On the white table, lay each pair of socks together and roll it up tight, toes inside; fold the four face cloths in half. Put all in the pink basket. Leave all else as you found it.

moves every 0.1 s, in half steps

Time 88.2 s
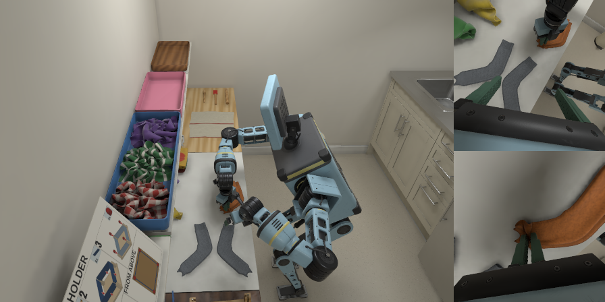C538 R502833551502600502558497582008e506771627 L515784492480587546592500539110e585758422

hold
R500504500
hold
hold
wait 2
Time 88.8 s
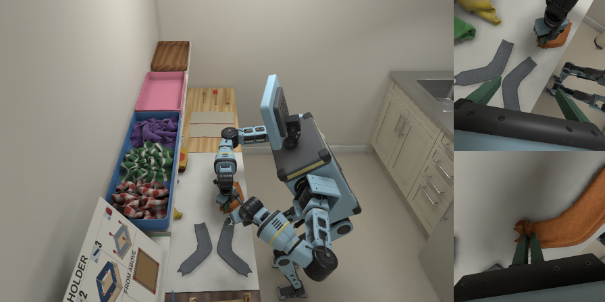C538 R502833551502600502558497581006e506771627 L515784492480587546592500539110e585758422

R503490504 L500498504501496494500
R503472506 L500498509503492486495
R502452508497500501500 L497496514504488480500
R502438510496500503500 L498496517504486475496
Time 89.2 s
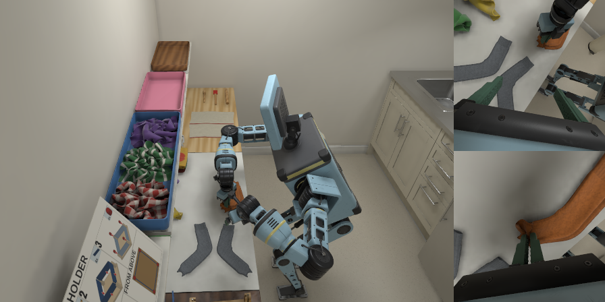C538 R503826553501600501558498582006e506768629 L514783495487587547588489545102e581757423

R502434513498496504500 L499494518505484473500
R504434514499490502500 L499494520506484472497
R505434516500486500500e500460516 L499494520506484472500
R504434518500484500500e501458514 L499494520506484472500
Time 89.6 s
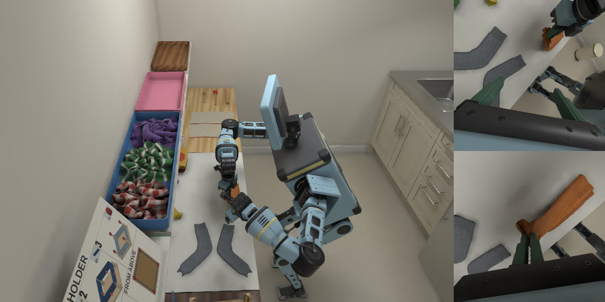C538 R504811556500600501551499586006e506761633 L514782499499586551578469555099e574755425

R504436518500486500506e502464513 L499494518506484472500
R504434518500486500500e503468515 L499494520506484472495
R503438515500484500500e504466514 L497492519505484473500
R501442514500482500500 L497492519505484473497
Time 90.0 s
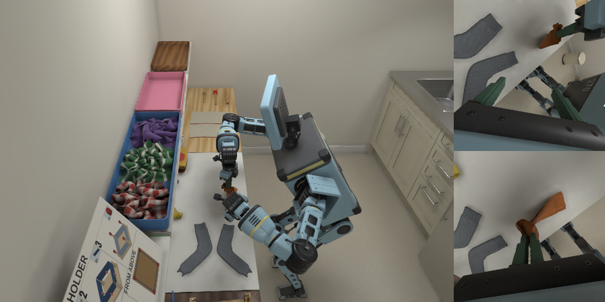C538 R505798559500600501541500591006e506753636 L514780503511583555562451561091e568754427

R501448512500480500500 L499492520506484472500
R499454511501476498500 L499494520506484472497
R496460507500472500500 L496494520505484473500
R497466505500472500500 L497492519507484474497e487492507
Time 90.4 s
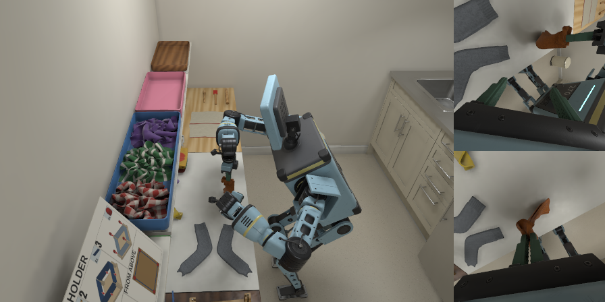C538 R504788561500600501523499597006e507748638 L513779507521577561543437565085e563754429

R496468503500472500500e505474503 L499490520508484472500
R496468503500470500500e508464502 L498490521506484472497
R496468503500470500500e508466502 L496494520505484473500
R496466503500472500500 L496492520505484473497
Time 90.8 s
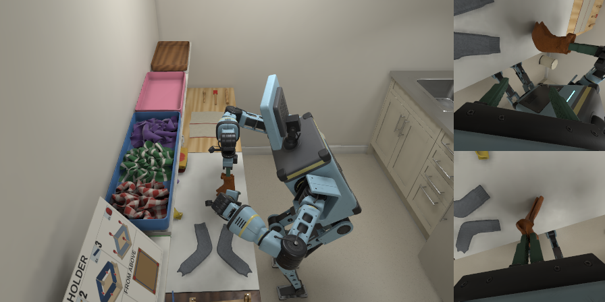C538 R503781562500600501502499600006e509742638 L512777512528569567521427565079e559753430

R496466503500472500500e508472502 L496490520506484472500
R496470503498470499500e510468503 L496492520506484472497
R495468504497470501500e509474505 L496492520505484473500
R495470504499472502500 L495490518505484473497
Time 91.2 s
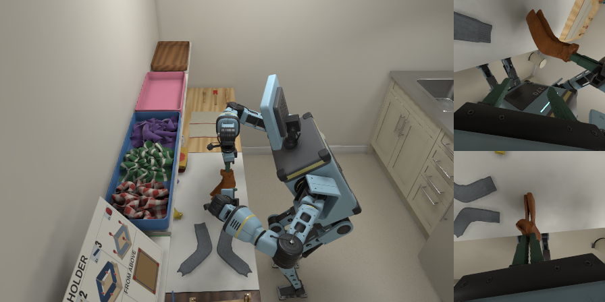C538 R503774563500600500480500598006e510736638 L511775516533559574497423563073e556753432

R498476504500472500500 L494490520508482472500
R497482501500474500500e504488497 L495492518507484474500
R497490501500484500500e506482501 L498496512504490484500
Re504490502 L500498504
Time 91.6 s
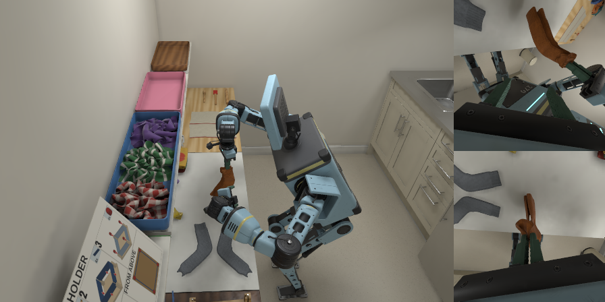C538 R502770563500600501465499594006e511734638 L511773519534551579479422559073e555754432

hold
R500500500500500500500
hold
hold
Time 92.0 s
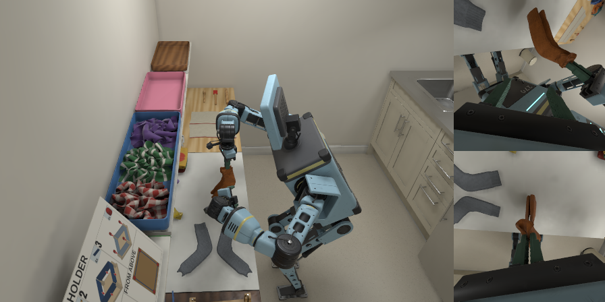C538 R502770563500600500465499594006e511734638 L511773519534551579480422559073e555754432

hold
R500498500500488500500 L498496508502494488497
R498494499500474500500 L495492518504486475494
R497494501500470500500 L493490521506484472500
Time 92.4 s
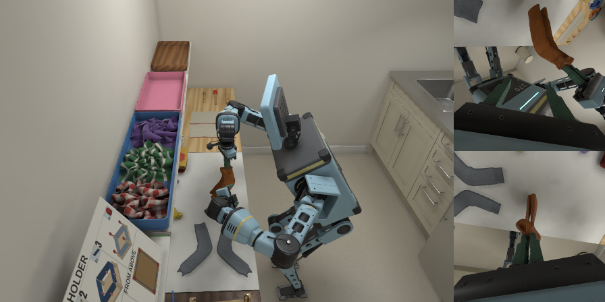C538 R502770563500600501454500589006e511734638 L510772522534545582467424556073e555755432

R497496501500470500500e503492499 L494490520505484473491e494518499
R498496499499472502500 L494490520505484473500e495524502
R498496499499472502500 L494490520508484472497e498528499
R499496502500470500500 L493490521508484472500e497522501
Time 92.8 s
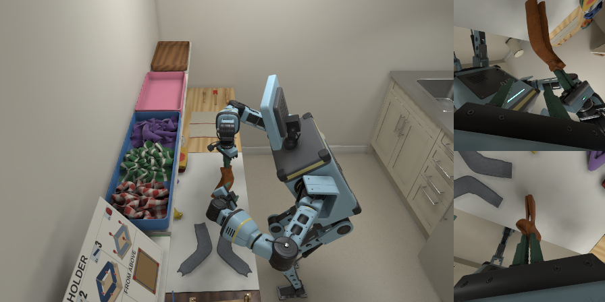C538 R502769563499600500436499577005e511733638 L509770526532534588446430547061e554759433

R497496501500470500500e503492499 L491492520506484472497e500524500
R498496499500472500500 L491490520506484472500e500524500
R498498499500472500500 L494492520506484472497e504524497
R498496499500472500500 L494490520505484473500e503524499
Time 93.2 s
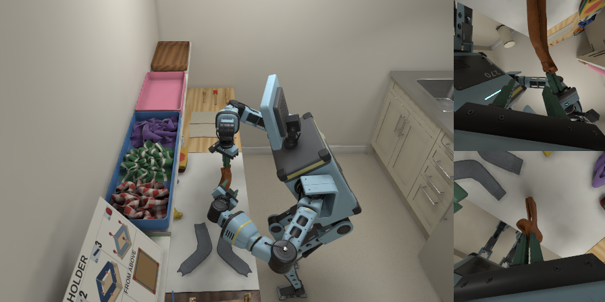C538 R501768563500600501421499561005e511733638 L507768530527524593427442536055e553764433

R497496501500472500500 L492492519505484473500e503524499
R498494499499470502500e505490503 L492490519508482472500e504522500
R500496500499470502500e509480505 L492492519508482472495e505522498
R500494500500472500500 L491490518505484473500e505520498
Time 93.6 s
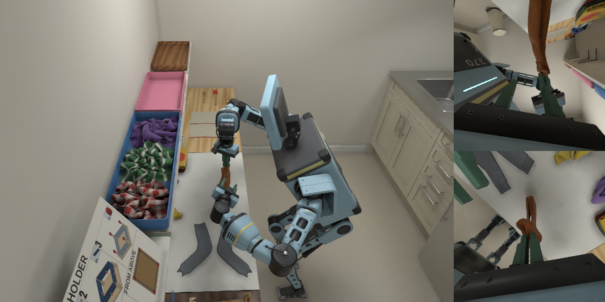C538 R501767563499600500409499542005e512731638 L505766534519514597413457523050e554769433

R497496501500472500500 L490492519505484473497e501524503
R496498500500472500500 L490492519506484472500e504524500
R497498501500472500506 L492492519506484472497e504518500
R500496500500470500500 L492492519505484473500e504516500
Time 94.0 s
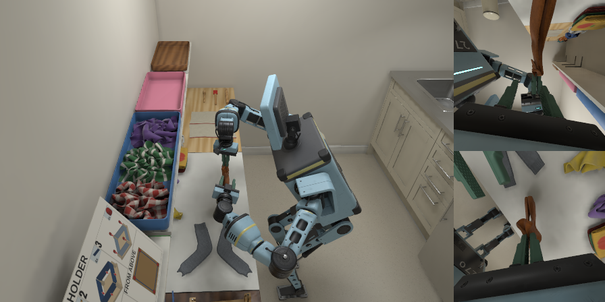C538 R500766563499600501402499522005e512732637 L503764538509507599403476510044e555774433

R498496499498470499500 L491492518507484474497e504518500
R498496499498472499500 L491492518508484472500e504518500
R497496501499472502500e504490502 L491494518505484473500e502514501
R500496500499478502500 L492494514504488480500e502510501
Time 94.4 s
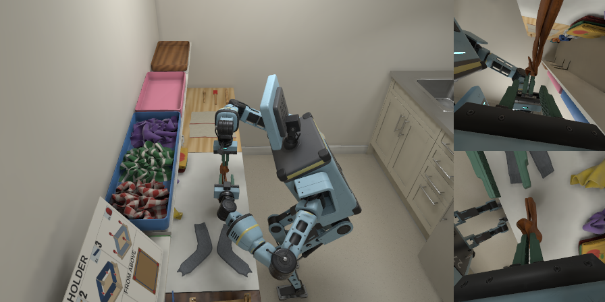C538 R500765563499600500400499500005e512732637 L501763542498501600400495498041e555777433

R500498500500486500500 L497496510503492486500e502508501
R498500499500492500500 L498498504502494492500
hold
hold
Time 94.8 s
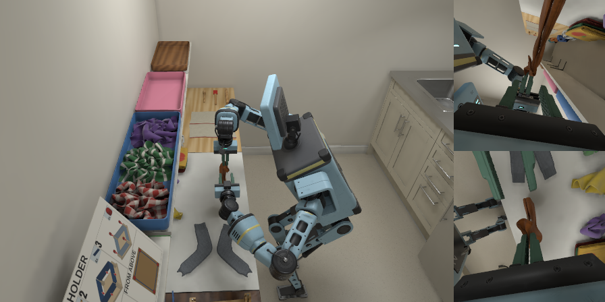C538 R500765563499600500400499495005e512731637 L501762543495500600400501495041e556778433

hold
hold
hold
hold
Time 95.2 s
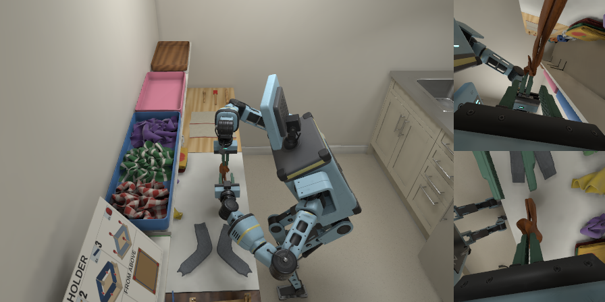C538 R500765563499600500400499495005e512731637 L501762543495500600400500495041e556778433

hold
hold
hold
hold
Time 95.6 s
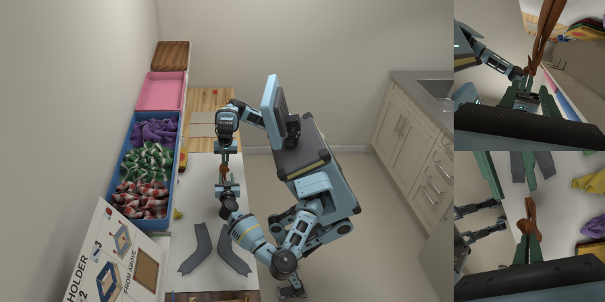C538 R500765563499600500400499495005e512731637 L501762543495500600400500495041e556778433

hold
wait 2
L498506508500500500503
L499512515500502500512
L498516521e485526515
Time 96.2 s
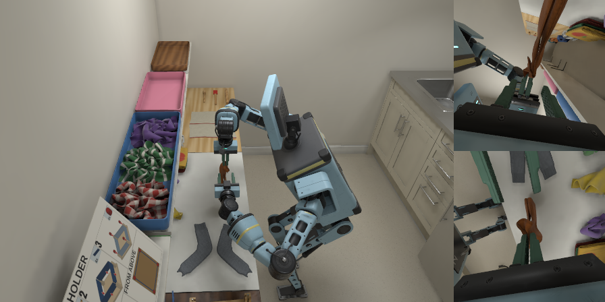C538 R500765563499600500400499495005e512731637 L500763545495500600400500495053e554779434

L497518528499500502504e483534518
L497518530e481532522
L498512533e480526521
L498508533e477514522
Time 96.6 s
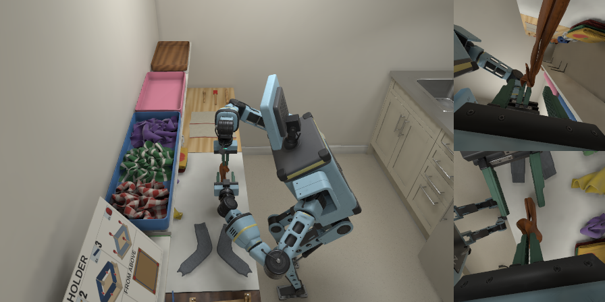C538 R500765563499600500400499495005e512731637 L500767551495500600400500495057e550786439

L497504535e476504519
L497502535e476500519
L497502535502500501497e476500519
L498500529e481498515
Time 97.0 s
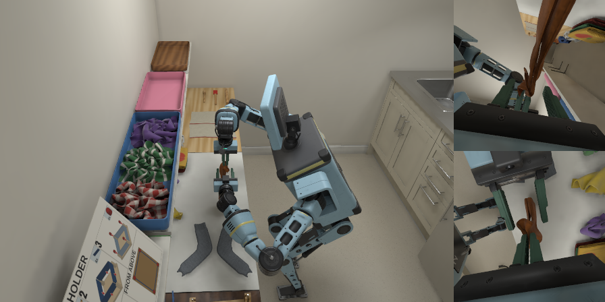C538 R500765563499600500400499495005e512731637 L499768559496500600400500496057e545786443

L499500520500500500500e487498511
Le495500504
hold
L500500500
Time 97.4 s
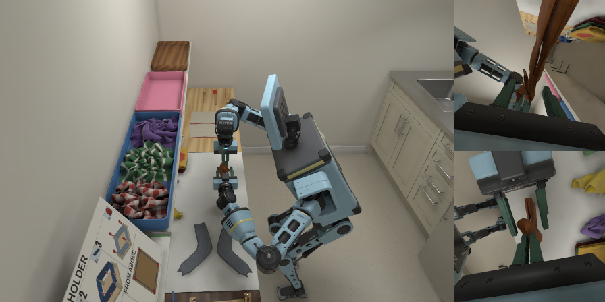C538 R500765563499600500400499495005e512731637 L499768561496500600400500496054e543786444

hold
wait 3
L500500500500500500497
hold
hold
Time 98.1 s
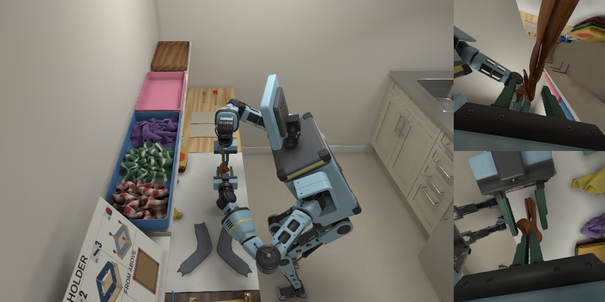C538 R500765563499600500400499495005e512731637 L499768561496500600400500496051e543786444

L500500500500500500497
hold
L500500500500500500497
hold
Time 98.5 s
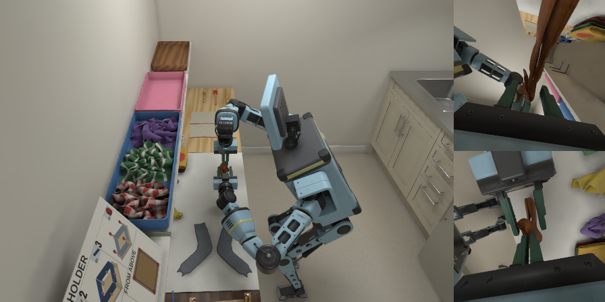C538 R500765563499600500400499495005e512731637 L499768561496500600400500496045e543786444

L500500500500500500497
hold
L500500500500500500497
hold
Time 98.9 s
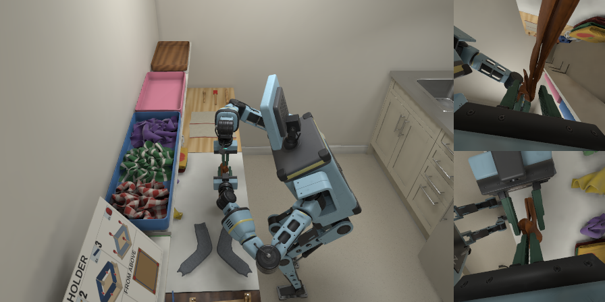C538 R500765563499600500400499495005e512731637 L499768561496500600400500496039e543786444

L500500500500500500497
hold
L500500500500500500497
hold
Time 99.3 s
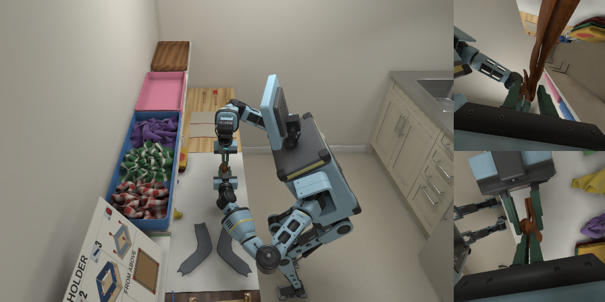C538 R500765563499600500400499495005e512731637 L499768561496500600400500496034e543786444

L500500500500500500497
hold
L500500500500500500497
hold
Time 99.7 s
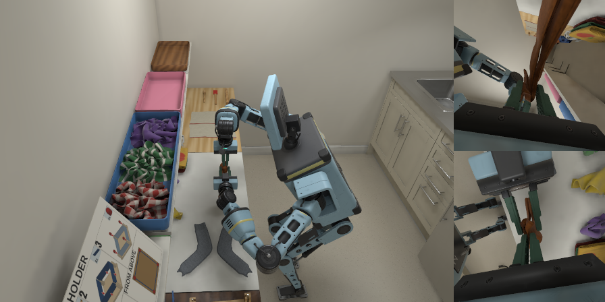C538 R500765563499600500400499495005e512731637 L499768561496500600400500496028e543786444

L500500500500500500497
hold
L500500500500500500497
hold
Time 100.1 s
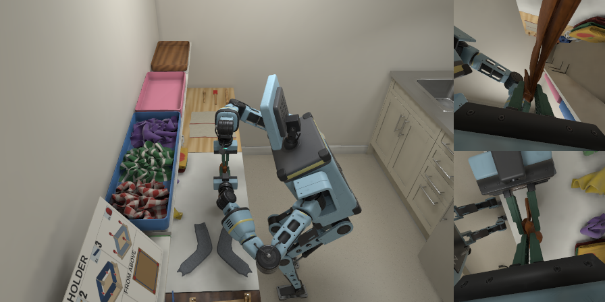C538 R500765563499600500400499495005e512731637 L499768561496500600400500496022e543786444

L500500500500500500497
hold
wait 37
L500500500500500500497
hold
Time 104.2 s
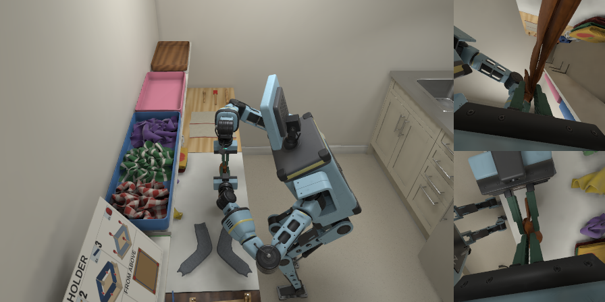C538 R500765563499600500400499495005e512731637 L499768561496500600400500496017e543786444

L500500500500500500497
hold
L500500500500500500497
hold
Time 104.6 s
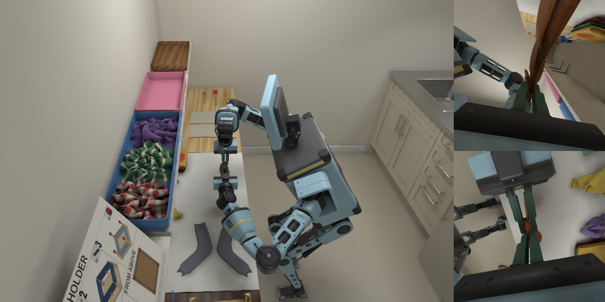C538 R500765563499600500400499496005e512731637 L499768561496500600400500496012e543786444

L500500500500500500497
hold
hold
hold
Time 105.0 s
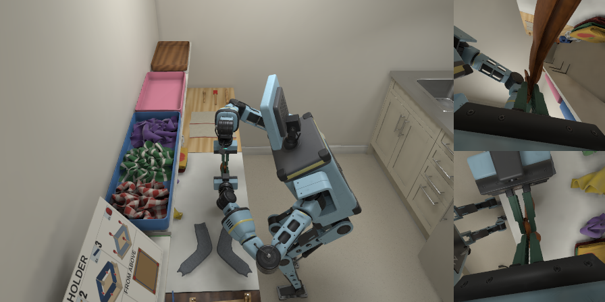C538 R500765563499600500400499496005e512731637 L499768561496500600400499496010e543786444

hold
hold
hold
hold
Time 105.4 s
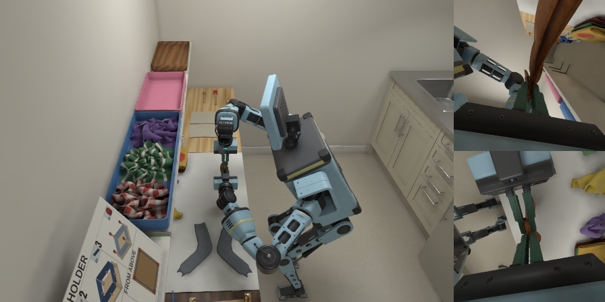C538 R500765563499600500400499496005e512731637 L499768561496500600400499496010e543786444

hold
hold
hold
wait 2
R502500501501500498510
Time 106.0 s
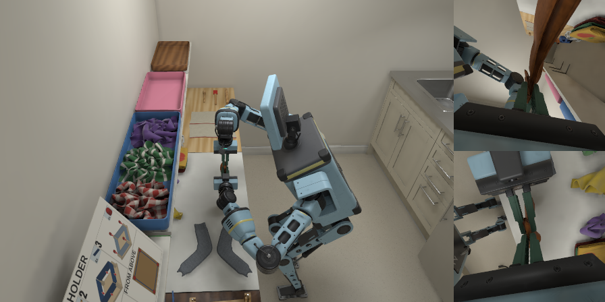C538 R500765563499600500400499496005e512731637 L499768561496500600400499496010e543786444

R502500501501500498505
hold
hold
R500498500500500500511
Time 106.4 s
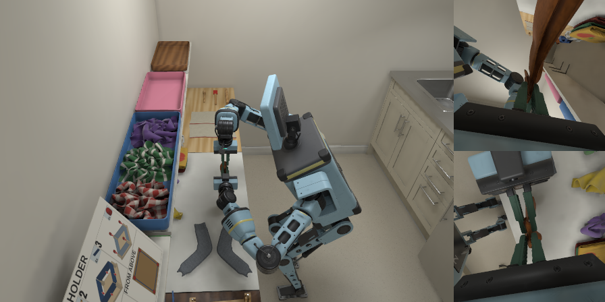C538 R500765563499600500400499496010e512731637 L499768561496500600400499496010e543786444

R501492503
R500486504500500500509
R499482506
R498478508500500500504
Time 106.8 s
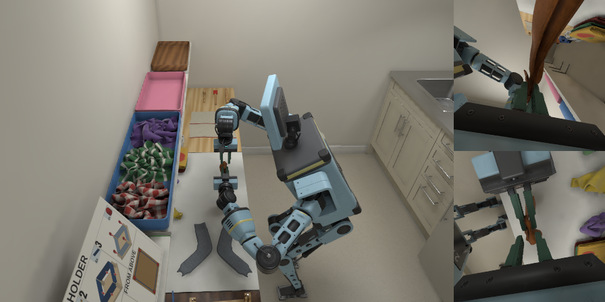C538 R500763564499600500400500496024e512730638 L499768561496500600400500496010e543786444

R500476509
R501478507
R500484504
R499492502
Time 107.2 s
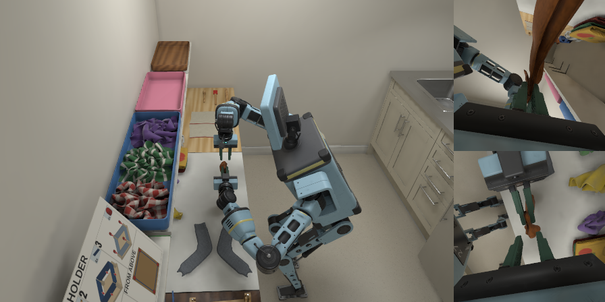C538 R500758566499600500400499496028e513728638 L499768561496500600400500496010e543786444

hold
hold
R500500504496506498503 L500500500501500507500
R501500507493514496500 L500500500500500516500
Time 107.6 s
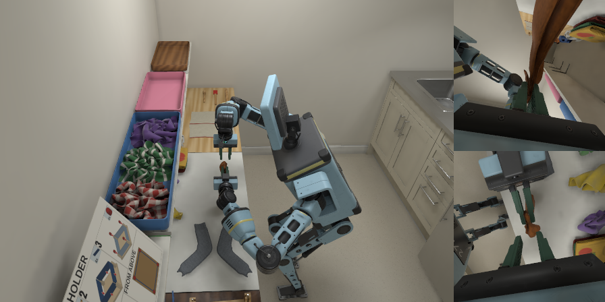C538 R500758566500600499400500497031e513728639 L499768561496500600400497496010e543786444

R499500511489524494500 L499500502498500524500
R500500513487530491500e504502534 L499500502498500529500
R500500513485530490500e504506539 L500500500499500531500
R500498513487530491503 L500500500499498531500
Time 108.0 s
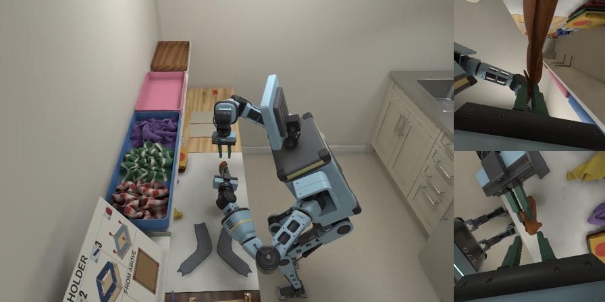C538 R499758568505599489402506517031e514730646 L499768561496500600403477496010e543789445

R500500513487530491500 L500500500499500531500
R498500512485532490500 L500498500499500531500
R500500513485532490500 L500500500499500531500
R500498513487530491500 L502500501499500531500
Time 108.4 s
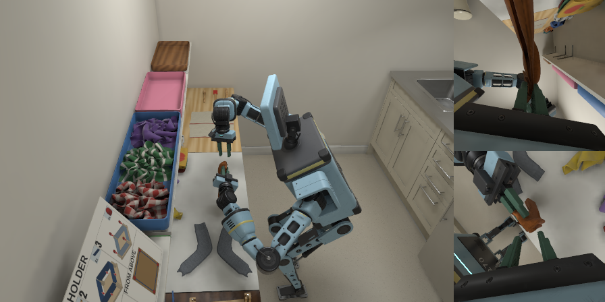C538 R499758571508597477409516539034e515733654 L499768561495500600411455496009e544791446

R498498512486530492500 L500500500499500531500
R498498512486532492503 L500500500498500533500
R498500512487532491500e513508539 L500500500498500533500
R497500514485530490500e515508540 L500498500499500531497
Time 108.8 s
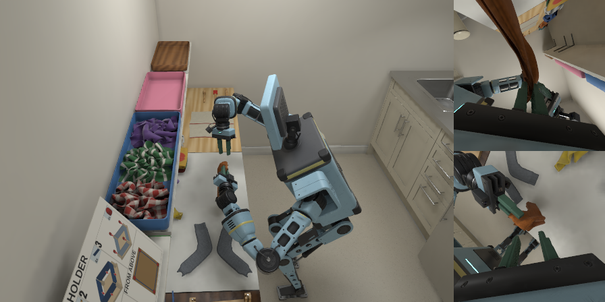C538 R499758574507594465422527556037e517735662 L499768561495500600425434496009e544794447

R497498514485530490500 L500500500499500531500
R497500514487530491500 L499500502499500531500
R496500512487530491500 L500500500499500531500e500508504
R496500512485530490504 L500500500499500531500
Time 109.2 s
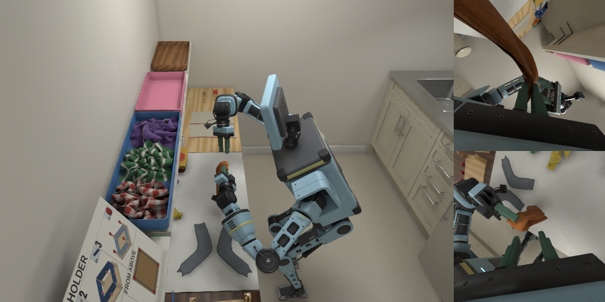C538 R498757577504589454439539569037e520738670 L499768561495500600442418497008e544796448

R499500511485528485500 L500500500499500531500
R500502509485524481500 L502500501499500531500
R499506506485522476500 L500500500499500531500
R500506504485520476500 L500500500500500534500
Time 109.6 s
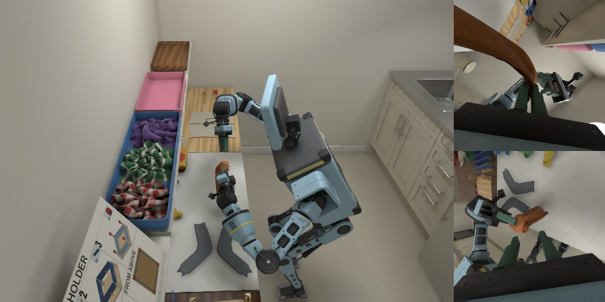C538 R498758579506582444459554574041e522742676 L499768561495500600463407498008e544799450

R500504504485520476500 L500500500498500533500
R500504504485520476503 L500498500499500531500
R500506504484522475500e515516526 L500500500499500531500e500506504
R500506504484522475500 L500502500499500531500
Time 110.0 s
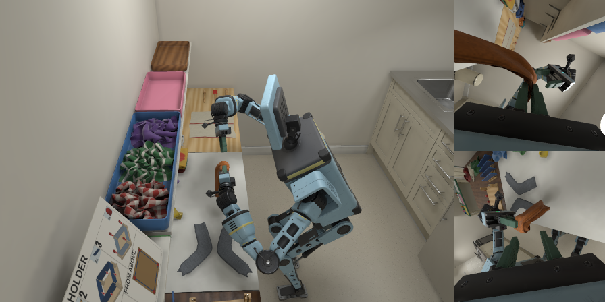C538 R498759579511574433482567572044e525746681 L499768561495500600487401499008e544801451

R499504506485522478500 L502498501499500531500
R497504505486520479500 L502498501500500530500
R499502502491512486500 L500500500499500520500
R500502500
